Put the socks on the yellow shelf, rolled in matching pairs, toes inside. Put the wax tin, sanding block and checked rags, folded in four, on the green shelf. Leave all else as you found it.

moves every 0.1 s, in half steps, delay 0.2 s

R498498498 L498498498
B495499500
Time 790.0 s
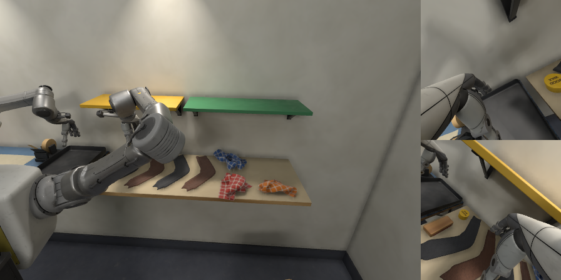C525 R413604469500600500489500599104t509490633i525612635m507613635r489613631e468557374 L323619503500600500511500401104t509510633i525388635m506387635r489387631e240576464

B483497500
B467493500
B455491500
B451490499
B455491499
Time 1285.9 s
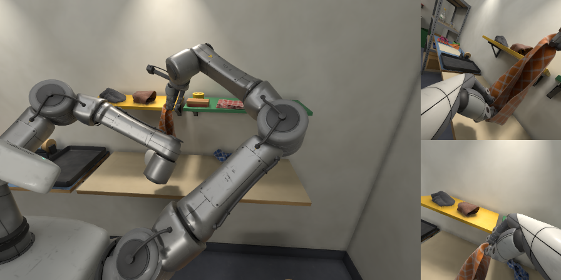C525 R462558449468592522508480598000t518547634i525559636m506551634r489552632e539543359 L459605440538543582591500458000t517457635i525445635m509444637r489449631e393540395

R493508492500498502500t501515494 L465496501492520509500t505459479
R493508492499498504500t501515494 L459494502492522509500t505459479
R493510492t501515494 L454494503492522511500t505459479
R493512492501498504500t501515494 L454494503491524512500t505459479
R493512492501498504500t501515494 L454494503491526514500t505459479
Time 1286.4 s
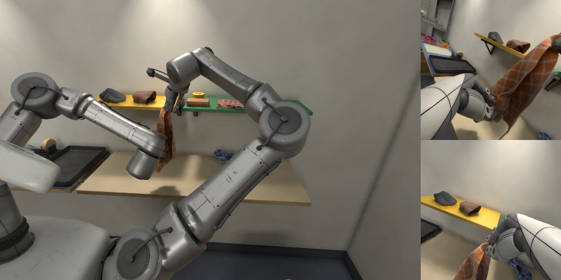C525 R461560448465591521507480598000t518547634i525559636m506551634r489552632e540545359 L450605441548551572582502443000t517457635i525445635m509444637r489449631e377535398

R493512492499498504500t501515494 L455494501491524514500t505459479
R492512490499498504500t501515494 L455494501491524514500t505459479
R494514491501498504500t501515494 L457494501491524514500t505459479
R494514491501498504500t501515494 L459494502493522515500t505459479e430492493
R494516489499498504500t501515494 L463492500493520515500t505459479
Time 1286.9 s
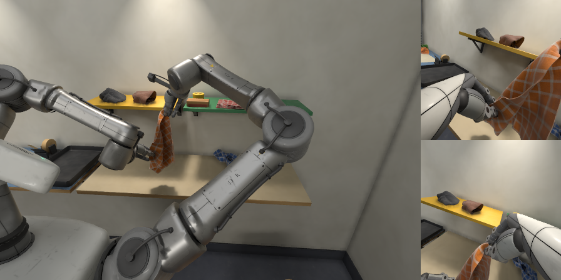C525 R459564446461590521506480598000t518547634i525559636m506551634r489552632e543547357 L439604441555563555567507426000t517457635i525445635m509444637r489449631e355532398

R494518489499496506500t501515494 L464490498493520515500t505460479
R494518489501496506500t501515494 L462490498494522517500t505460479
R493520486501496506500t501515494 L462490498494522519500t505460479
R493520484501498506500t501515494 L462488496494520519500t505460479
R495522485499498506500t501515494 L464486496496520518500t505460479
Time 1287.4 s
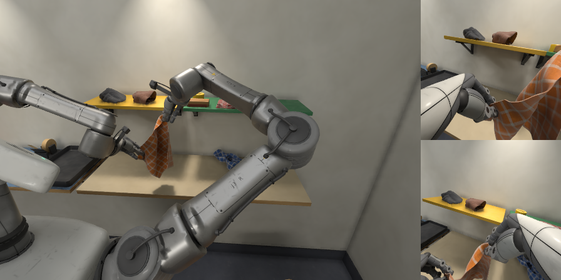C525 R458569444456588520504479598000t518547634i525559636m506551634r489552632e546550356 L430603441554574540549511414000t517457635i525445635m509444637r489449631e338531395

R495524485499496506500t501515494 L466488497498520518500t505460479
R493522486501496506500t501515494 L466488495498520520500t505460479
R493524486501496506500t501515494 L470488496498520520500t505460479
R495524485501498506500t501515494e508510491 L473488494498520520500t505460479
R495528485501498506500t501515494e508508489 L473488494498520520500t505460479e467500481
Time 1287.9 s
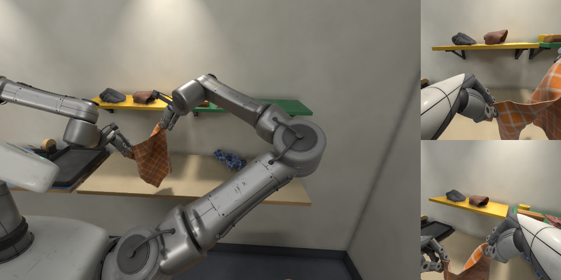C525 R456575441451585519503480598000t518547634i525559636m506551634r489552632e549554353 L421601440546584528530515406000t517457635i524445635m509443638r489449631e325531390

R495530485501496506500t501515494 L473486494500520520500t505460479
R493534484499496506500t501515494 L473486494500520520500t505460479
R493538486498498508500t501515494 L475486493501522523500t505460479
R493540486500498508500t501515494 L477486493501520523500t505460479
R495538485501498506500t501515494 L479486492504520521500t505459479
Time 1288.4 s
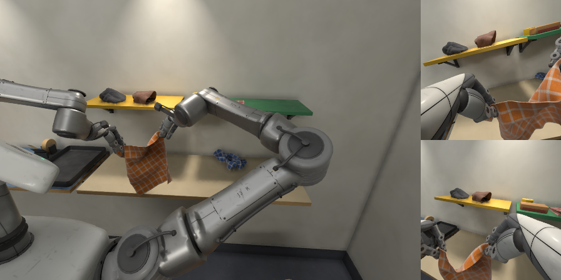C525 R455584437445582518501480598000t518547634i525559636m506551634r489552632e552557350 L413598438534592520509518402000t517457635i524445635m509443638r489449631e317531385

R495534485501496506500t501515494 L481488492504518519500t505459479
R495530487501498506500t501515494 L481490492503516517500t505459479
R496524491499498506500t501515494 L485490495503512513500t505459479
R495518493t501515494 L489492496502508509500t505459479
R497508495t501515494 L495496497501504504500t505459479
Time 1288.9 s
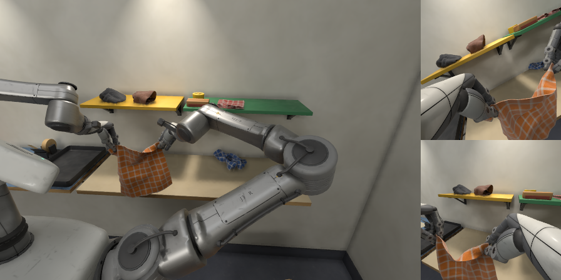C525 R454593434440578517501479598000t518547634i525559636m506551634r489552632e554561349 L408595437519596518489520403000t517457635i524445635m509443638r489449631e312531382

Rt501515494 Lt505459479
Rt501515494 Lt505459479
R498498498t501515494 Lt505459479
Rt501515494 Lt505459479
R498498498502500500500t501515494 Lt505459479
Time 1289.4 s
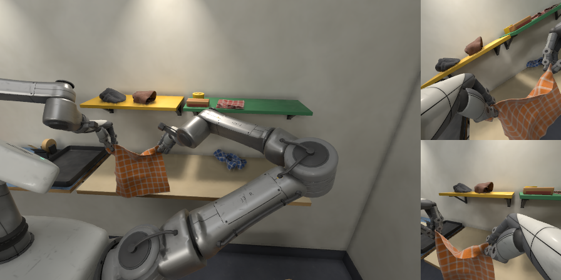C525 R454595434439578516500480598000t518547634i525559636m506551634r489552632e554561349 L407595436517597518486521403000t517457635i524445635m510443638r489449631e312531382

Rt501515494 Lt505459479
Rt501515494 Lt505459479
Rt501515494 Lt505459479
Rt501515494 Lt505459479
Rt501515494 Lt505459479
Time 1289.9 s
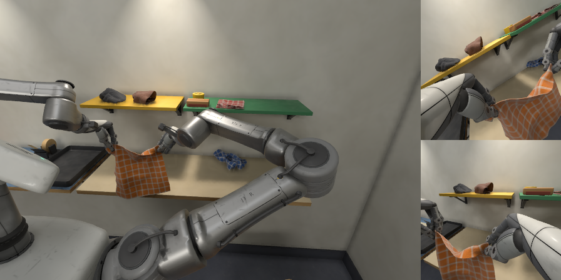C525 R454595434439577517500479598000t518547634i525559636m506551634r489552632e554561348 L407595436517597518486521403000t517457635i524445635m510443638r489449631e312531382

Rt501515494 Lt505459479
Rt501515494 Lt505459479
Rt501515494 Lt505459479
Rt501515494 Lt505459479
Rt501515494 Lt505459479
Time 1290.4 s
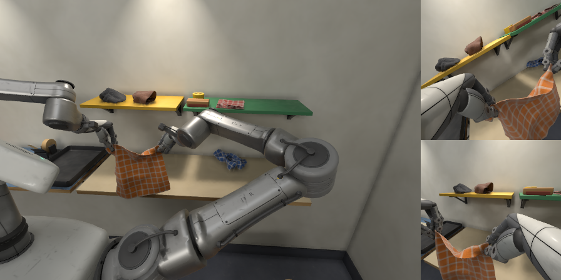C525 R454595434439577517500479598000t518547634i525559636m506551634r489552632e554561348 L407595436517597518486521403000t517457635i524445635m510443638r489449631e312531382

Rt501515494 Lt505459479
Rt501515494 Lt505459479
Rt501515494 Lt505459479
Rt501515494 Lt505459479
Rt501515494 Lt505459479
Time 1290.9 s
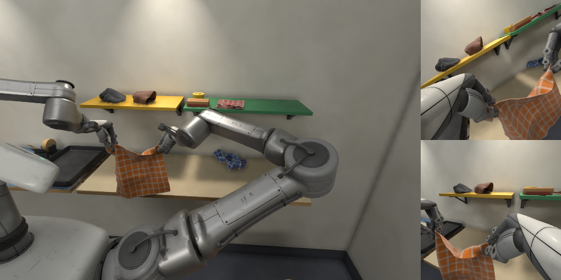C525 R454595434439577517500479598000t518547634i525559636m506551634r489552632e554561348 L407595436517597518486521403000t517457635i524445635m510443638r489449631e312531382

Rt501515494 Lt505459479
Rt501515494 Lt505459479
R498500498t501515494 L498500498t505459479
R498508498t501515494 L496506497t505459479
R500520498t501515494 L496514499t505459479
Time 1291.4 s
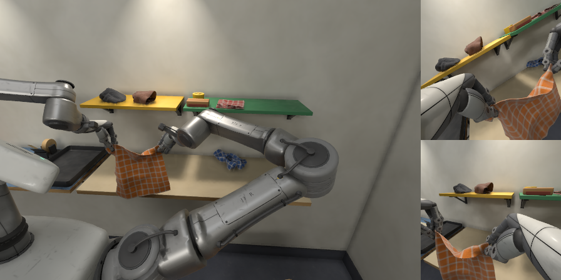C525 R454595434439577517500479598000t518547634i525559636m506551634r489552632e554561348 L407595436517597518486521403000t517457635i524445635m510443638r489449631e312531382

R502530498t501515494 L496520499t505459479
R504538499t501515494e501502504 L496526499t505459479e503504507
R504542499t501515494 L494530499t505459479e504504509
R504544499t501515494 L494532501t505459479e503508513
R504546501t501515494 L494532501t505459479e505510515
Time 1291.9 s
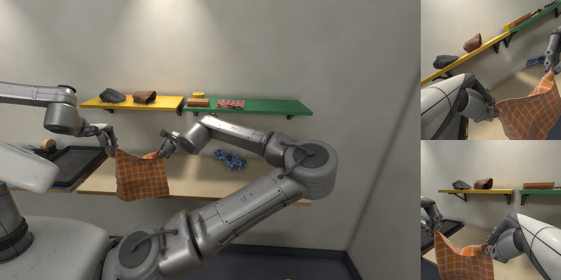C525 R455603434439577517501479598000t518547634i525559636m506551634r489552632e555562349 L406600437517597518486521403000t517457635i524445635m510443638r489449631e312532384

R502546502t501515494 L496534501t505459479e505510515
R502542502t501515494 L498532502t505459479e507510516
R500536502t501515494 L497530504t505459479e507510516
R500530508t501515494 L498526510t505459479
R499528514t501515494 L498526518t505459479
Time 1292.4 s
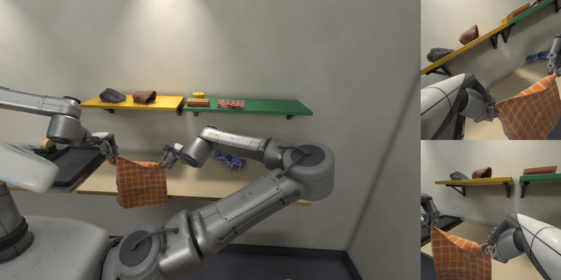C525 R456615435439577517500479598000t518547634i525559636m506551634r489552632e555565351 L406609438517597518486521403000t517457635i524445635m510443638r489449631e314535387

R501526523t501515494 L500526529t505459479
R502524531t501515494 L501526535t505459479
R503524535t501515494 L502524539502500498500t505459479
R500522537502500498500t501515494 L502524541t505459479
R500520537t501515494 L501522543t505459479
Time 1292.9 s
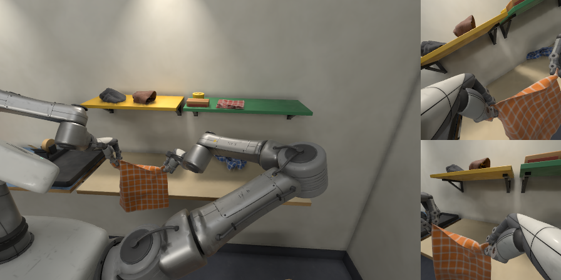C525 R456622441439577516500480598000t518547634i525559636m506551634r489552632e554567358 L406616445517597518486521403000t517457635i524445635m510443638r489449631e316539393

R502520537t501515494 L502524541502500500500t505459479
R503520535502502500500t501515494 L502524539504500501500t505459479e516516522
R501518533504502501500t501515494 L502522537504500499500t505459479e516516522
R502516531t501515494 L501520535t505459479e512518521
R502516531504500499500t501515494 L501522535502500498500t505459479
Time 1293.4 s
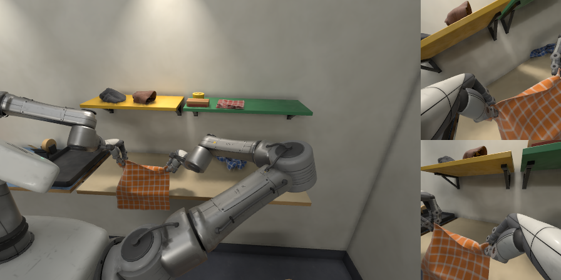C525 R457629451439577518500478598000t518547634i525559636m506551634r489552632e551570365 L407623456517597520486522403000t517457635i524445635m510443638r489449631e319544399

R502516531t501515494 L500522537504500499500t505459479
R502516531504500499500t501515494 L500522537504500499500t505459479
R502516531t501515494 L500520537504500499500t505459479
R502514531504500501500t501515494 L502520537504500499500t505459479
R502512531t501515494e484506527 L502518537t505459479
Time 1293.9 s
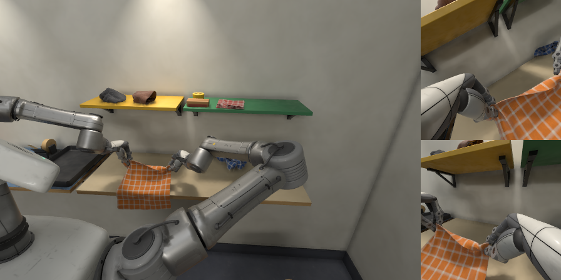C525 R458634460439577520500475597000t518547634i525559636m506551634r489552632e549573372 L408630467518596522486525404000t517457635i524445635m510443638r489449631e322549404

R504514531504502501500t501515494e484502525 L500518537504500501500t505459479
R501510533t501515494e484508527 L500516537t505459479
R501510533502500498500t501515494e482506529 L500516537504500499500t505459479
R500510537502500498500t501515494e477500532 L502516539t505459479
R502510541t501515494e470492535 L503514544t505459479
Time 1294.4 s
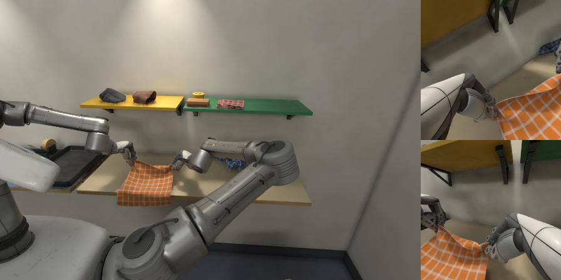C525 R459637469439576522501473596000t518547634i525559636m506551634r489552632e545574378 L408635478517595524486527405000t517457635i524445635m510443638r489449631e325554409

R502510541504500501500t501515494e464484537 L501516545502500498500t505459479
R501510543t501515494 L503516544504500499500t505459479
R502508541t502517493i497487495 L501512543t505459479
R502508539502502498500t502521491i497485494m500497499 L502512541504500499500t505459479
R503506535t502517493i498487495m500498499 L500510537t505459479
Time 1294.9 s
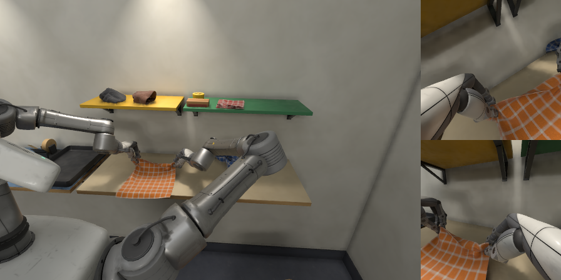C525 R459641481438575523500471596000t518547634i525559636m506551634r489552632e535568387 L410640490518595526486529405000t517457635i524445635m510443638r489449631e330560413

R504506531502500498500t501515494 L502510531t505459479
R501502525t502517493 L501506525t505459479
R498502518t502521491i496485494m500497499 L500504518t505459479
R498502508502502500500t502519492m500498499 Lt505459479
R500498502t501515494i497488495m500499499 Lt505459479
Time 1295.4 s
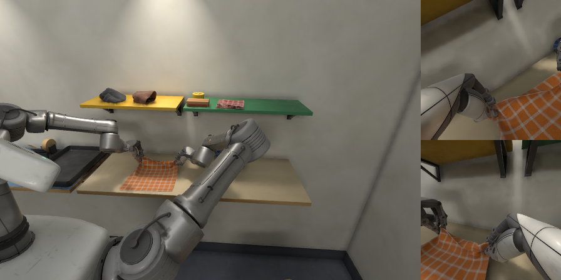C525 R460643490439576524500470595000t518547634i526559636m506551634r489552632e526565393 L410642499518594527486530406000t517457635i524445635m510443638r489449631e333565416

Rt501515494 L500498498t505459479
Rt501515494 Lt505459479
Rt501515494 Lt505459479
Rt501515494 Lt505459479
Rt501515494 Lt505459479
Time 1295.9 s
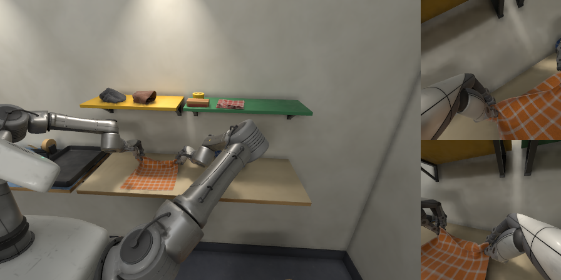C525 R460643491439575525501469595000t518547634i526559636m506551633r489552632e527567393 L410643500518594528486530406000t517457635i524445635m510443638r489449631e333565416

R497496493t501515494 L497494493t505459479
R498494489t501515494 L497490487t505459479
R497490487498500500500t501515494 L496482481t505459479
R497486485t501515494 L497478475t505459479e498482491
R496484481498500500500t501515494 L496474471498500500500t505459479
R496486479496500501500t501515494 L497474467t505459479
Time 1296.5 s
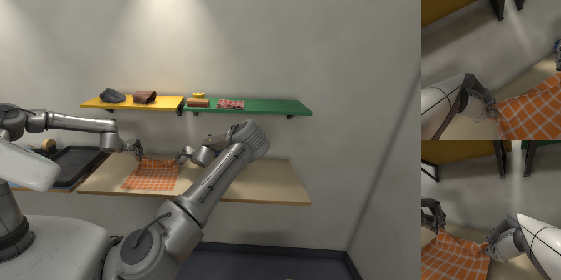C525 R460642489439576524501470595000t518547634i526559636m506551633r489552632e528565391 L410640497518594528486531406000t517457635i524445635m509443638r489449631e332562415

R496488479t501515494 L497480467t505459479
R494490478498500500500t501515494 L496484469t505459479
R497494477498500500500t501515494 L496492469t505459479
R497496477t501515494 L497494467t505459479
R495500474498498500500t501515494 L495498464t505459479
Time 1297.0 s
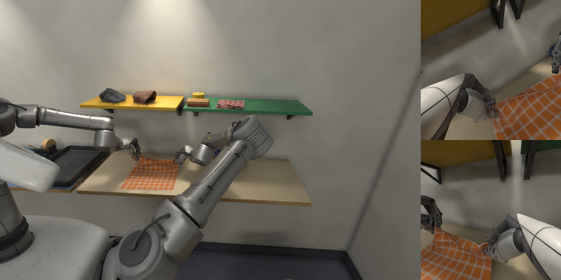C525 R460639484439576522501473596000t518547634i526559636m506551633r489552632e530562388 L409635489518594527486530406000t517457635i524445635m510443638r489449631e328557411

R495500474t501515494 L496498462500498500500t505459479
R494500472t501515494 L496500460t505459479
R496500471t501515494 L496500460498498502500t505459479
R496502471498500500500t501515494 L496502460498496502500t505459479
R494502472t501515494 L494502462t505459479
